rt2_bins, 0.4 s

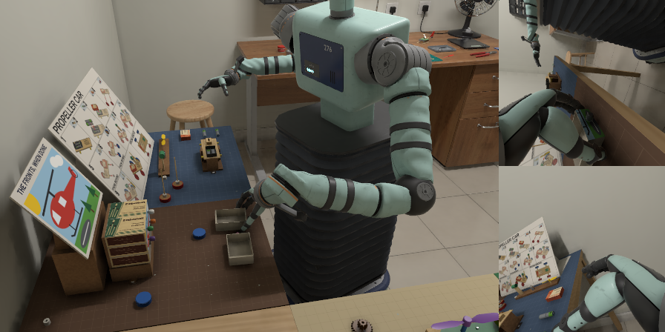R 244 -421 91, 55 78 -30, 80 -59 -5, 81, tips 13 -10 103, 18 89 104, 3 90 105. L 465 179 14, 49 -23 -84, 43 90 1, 61, tips 13 -3 105, 17 -77 105, 3 -77 105. Base. Camera 843 856 637, -43 -74 -52, -86 51 -1

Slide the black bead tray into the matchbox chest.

0 128 128 128 128 128 128 0 128 128 128 128 128 128 128 128 128 128 128 128 128 128 128 149 129 113 127 128 139 128 128 135 127 128 128 128
